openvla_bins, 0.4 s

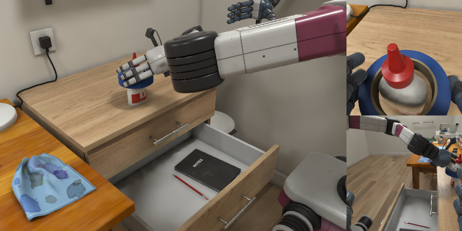R 269 -339 1082, -48 53 -70, -88 -26 40, 126, tips 0 -75 145, 23 74 147, 0 74 147, -23 74 147. L -120 -137 995, -77 28 57, 49 -32 81, 101, tips 0 62 144, 23 -57 147, 0 -56 147, -23 -60 146. Camera 800, 0 -86 -52

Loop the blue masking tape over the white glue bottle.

128 128 128 128 128 128 255 128 128 128 128 128 128 128 128 128 128 128 128 128 162 148 128 128 128 200 128 128 128 128 128 128 128 128 128 128 128 128
